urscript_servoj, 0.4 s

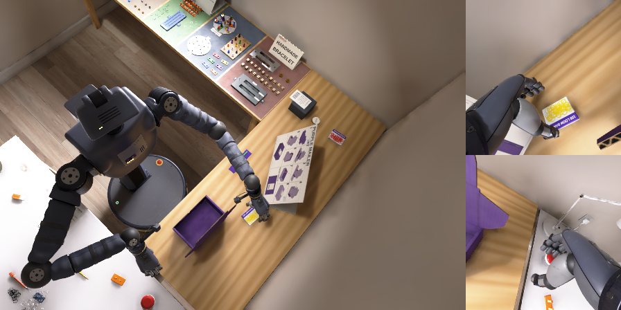R joints 86 65 -109 132 35 -74 96, 451 -253 202, 0 1 -100, 97 -25 0, 52, tips 14 13 125, 21 80 125, 3 80 125, -13 81 121, -28 83 109. L joints 34 28 -30 77 36 -59 13, 645 227 94, -2 -11 -99, -99 15 0, 84, tips 15 3 124, 21 -96 126, 4 -96 125, -13 -97 122, -27 -94 107. Torso joints 763. Base. Camera 630 -170 1683, -16 33 -93, 75 65 10
servoj([1.5035, 1.1303, -1.9093, 2.3068, 0.6022, -1.2912, 1.6681]) # right
rq_move(117) # right
set_thumb([0.014, 0.013, 0.125]) # right
set_index([0.021, 0.080, 0.125]) # right
set_middle([0.003, 0.080, 0.125]) # right
set_ring([-0.013, 0.081, 0.121]) # right
set_little([-0.028, 0.083, 0.109]) # right
servoj([0.5946, 0.4807, -0.5297, 1.3396, 0.6308, -1.0320, 0.2325]) # left
rq_move(32) # left
set_thumb([0.015, 0.003, 0.124]) # left
set_index([0.021, -0.096, 0.126]) # left
set_middle([0.004, -0.096, 0.125]) # left
set_ring([-0.013, -0.097, 0.122]) # left
set_little([-0.027, -0.094, 0.107]) # left
set_torso([0.763])
set_base([0.000, 0.000, 0.0000])

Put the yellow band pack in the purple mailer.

servoj([1.5036, 1.1300, -1.9093, 2.3059, 0.6026, -1.2908, 1.6676]) # right
set_ring([-0.013, 0.082, 0.121]) # right
set_little([-0.028, 0.084, 0.109]) # right
servoj([0.5894, 0.4940, -0.5185, 1.2205, 0.8777, -0.9251, -0.0464]) # left
rq_move(19) # left
set_thumb([0.015, 0.005, 0.124]) # left
set_index([0.021, -0.098, 0.126]) # left
set_middle([0.004, -0.098, 0.125]) # left
set_ring([-0.013, -0.098, 0.122]) # left
set_little([-0.028, -0.099, 0.105]) # left
set_base([0.000, 0.000, -0.0001])
